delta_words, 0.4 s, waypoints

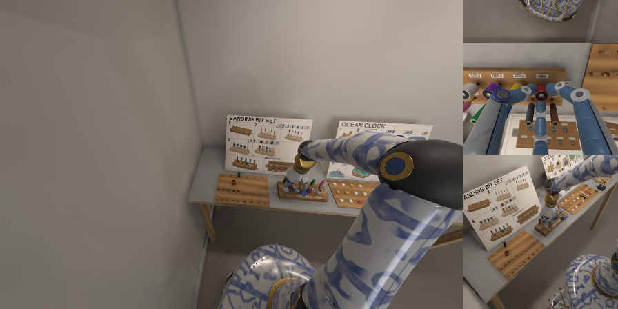R 278 630 387, 3 100 3, -82 1 58, 17, tips 0 -15 146, 16 9 146, -14 8 146. Base. Camera 1541, 0 72 69, 100 0 0

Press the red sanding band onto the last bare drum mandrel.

R down 8 tipaway 0 close 15t500504498i494497497m506497497 B500500500
